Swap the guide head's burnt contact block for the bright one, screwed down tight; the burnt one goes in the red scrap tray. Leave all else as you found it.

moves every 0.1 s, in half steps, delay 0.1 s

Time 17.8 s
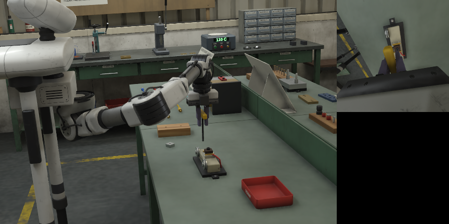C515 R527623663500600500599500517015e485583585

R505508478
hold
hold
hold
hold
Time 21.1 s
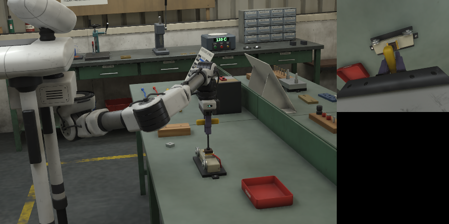C515 R531629658500600500490500599015e485588583

R498500501502386499500e503510500
R500500500501388502500e497492500
R500500500501388502500e497498497
R500500500501388502500e502506499
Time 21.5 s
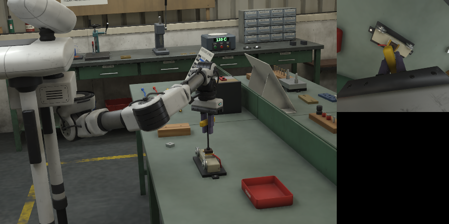C515 R531629658500600499416500554015e484587583

R498498501503386500500e497492500
R498498501501386502500
R498498501501386502500e502508499
R500498500501386502500e497492500
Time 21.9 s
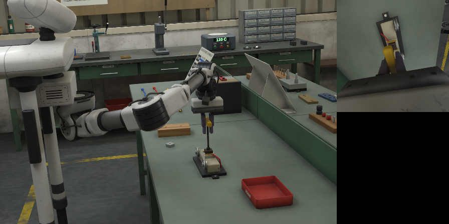C515 R531629658500600499403500478015e484587582

R500500500503388503500e496498495
R500500500503388500500e500508497
R498500501501386502500e499498498
R498500501501386502500e500498500
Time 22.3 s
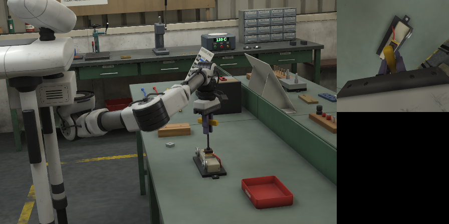C515 R531629658500600500448500415015e484588582

R498500501501386502500e504510502
R500500500501386502500e500500500
R500500500501390502500e500494503
R500500500501408502500
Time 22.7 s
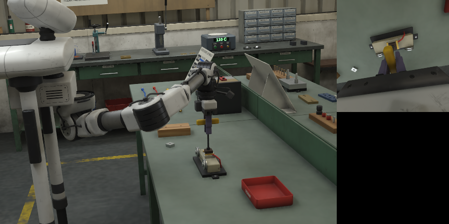C515 R531629658500600500525500403015e484588583

R500500500500432500500
R500500500500462500500
hold
hold
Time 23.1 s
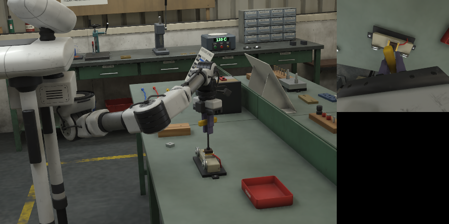C515 R531629658500600500562500421015e485589583

hold
R500488506e501484507
R496476514
R488470542500502500500
R483478569500504500500
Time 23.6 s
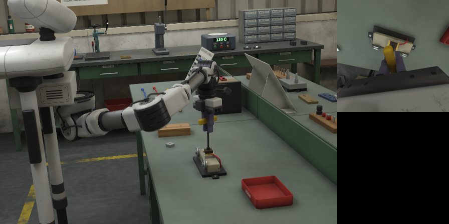C515 R531627659500600499562500421015e485587584

R477488597500510500500e536478564
R473494611500516500500e536476574
R470498620500520500500e537478584
R471502621500522500500e536482592
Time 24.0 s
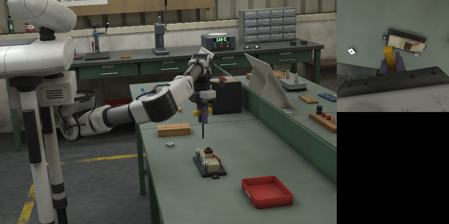C515 R527624674500600500558500418015e492583596

R471506621502522499500e532484596
R471508621502520499500e527486600
R470508620500520500500e522490604
R471510621500522500500e518494608
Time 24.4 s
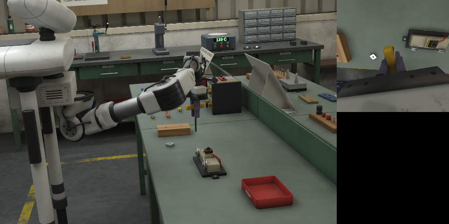C515 R520625702500600500543500410015e499580615

R468512621502522499500e512498610
R468514621502520499500e505500611
R470514620502520499500e498500612
R473516620502522499500e492506614
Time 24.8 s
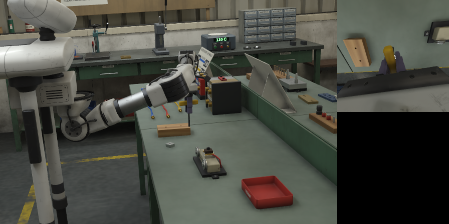C515 R515626723500600500531500405015e501579638

R473516620502522499500e485508615
R471520618500520500500e477514616
R474520608500514497500e472516607
R476522593500510497500e472520591
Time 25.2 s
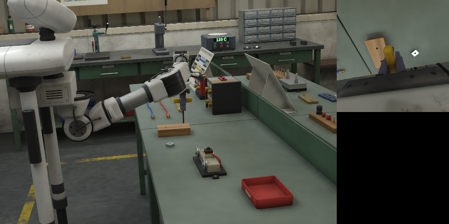C515 R508630751499600500514500401015e498581662

R484520565502506499500e478514563
R492516541e485512538
R497510518
hold
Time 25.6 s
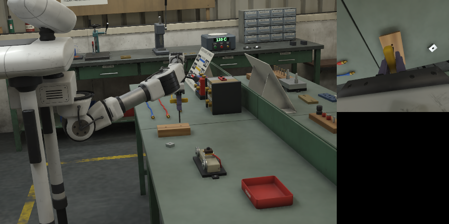C515 R505634766500600500509500400015e493584676

hold
hold
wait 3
R502502499
R505504496
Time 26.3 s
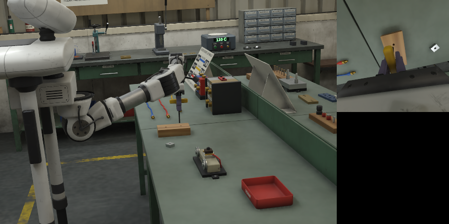C515 R504635766500600500509500400015e493584677

R506508495
R506510495
R503510497
R502510499
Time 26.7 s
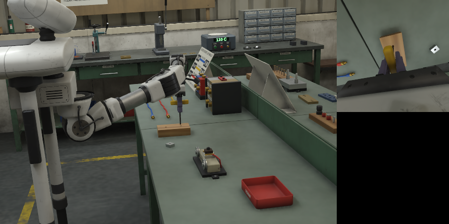C515 R506637766500600500509500400015e494585676

R502510499
R502512499
R500512500
R500512500
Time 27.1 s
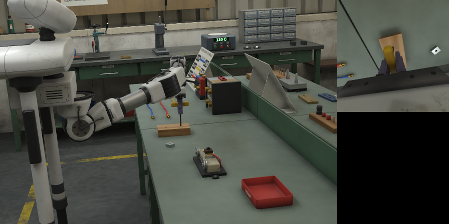C515 R506638765500600500509500400015e495586676

R500512500
R500512500
R498512501
R500512500
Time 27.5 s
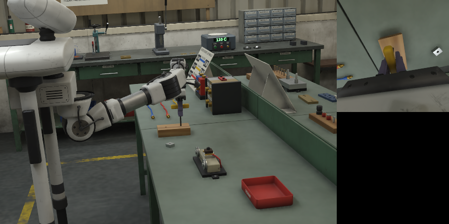C515 R506641765500600500509500400015e495588676

R500512500
R500512500
R500512500
R500512500
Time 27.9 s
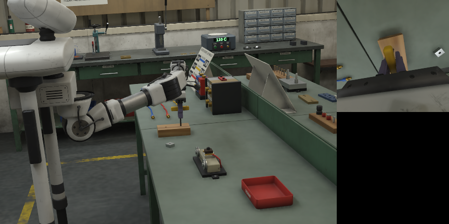C515 R506644766500600500509500400015e495589676

R500510500
R500506500e500498500
Re498492501
R500500500
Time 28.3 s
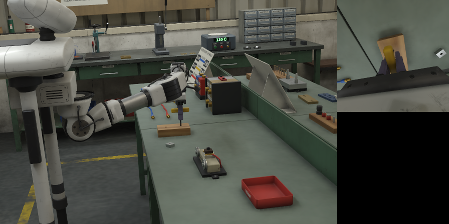C515 R506646766500600500509500400015e496590676

hold
R500500500500500500519
hold
hold
hold
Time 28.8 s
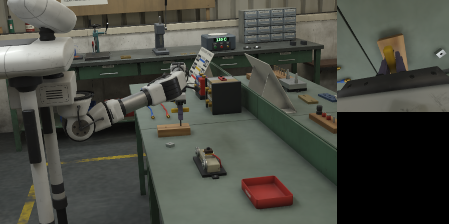C515 R506646766500600500509500400015e495589676

hold
hold
hold
hold
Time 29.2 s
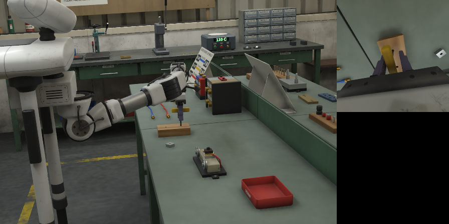C515 R506646766500600500509500400034e495589676

R500482500
R500460500
R500432500
R500418494500504500500
R507422471500522500500e498456476
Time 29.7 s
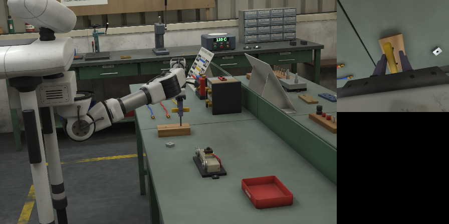C515 R506638765500600500509500400034e495586676

R515436443500544500503e509454448
R519458424500574500500e515458427
R520474418500598500500e515464419
R520488418498612501500e518486419
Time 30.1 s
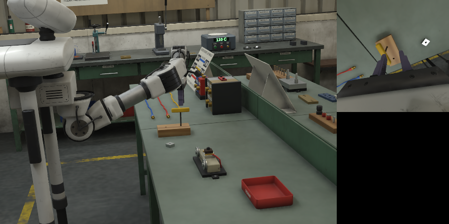C515 R508625756500600500480501402034e496578667

R520492418498616501494
R518498419498616501500e516502423
R520498421499616498500e512500424
R520502421500616500500e508500425
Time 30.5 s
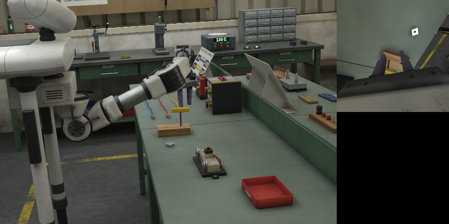C515 R512623739500600500416500446036e499575650

R520504421498616501500e506508424
R518506419498616501500e501502426
R517508421498616501500e496498427
R517508421499616498500e492498426
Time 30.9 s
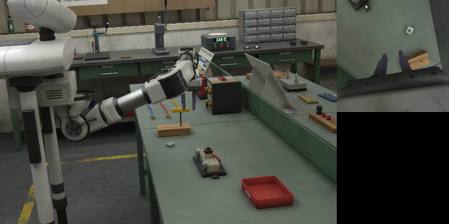C515 R516624723500600500403500524031e500576634

R518508422500616500497e496514427
R520512421500616500500e490506430
R520514421498616501506e483498430
R518514422498614501500e484508435
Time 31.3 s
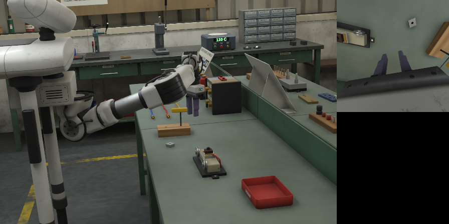C515 R520626707500600501452500587031e498577619

R518514422500614500500
R518516422499616498500
R518516422497616500500e478510437
R516516423498616501500
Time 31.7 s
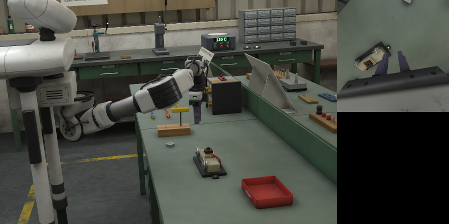C515 R523628693500600501520499598027e494577605

R519520424500616500500
R520522421499616498503e468500443
R518526419499610498500e471514444
R520532418500592500500
